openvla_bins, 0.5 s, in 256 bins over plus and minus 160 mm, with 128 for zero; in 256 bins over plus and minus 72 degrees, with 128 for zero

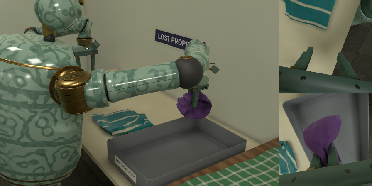R 210 40 1230, -1 93 37, 50 32 -80, 12. L -255 -112 1489, -1 93 37, -83 20 -52, 60. Base. Camera 704, 1 -93 -37

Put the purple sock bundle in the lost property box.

128 128 128 128 128 128 16 128 128 128 128 128 128 138 127 104 128
